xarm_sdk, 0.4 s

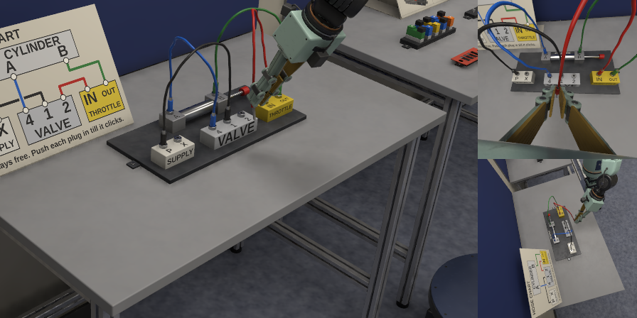R 737 -471 161, 10 -49 -87, -98 8 -16, 11. Camera 1991 544 977, -65 -55 -52, -68 73 8
arm.set_servo_cartesian([737.1, -471.1, 160.8, -169.7, -28.2, -99.4])
arm.set_gripper_position(52)

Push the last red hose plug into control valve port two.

arm.set_servo_cartesian([682.1, -505.0, 159.8, -176.9, -42.8, -87.0])
arm.set_gripper_position(0)
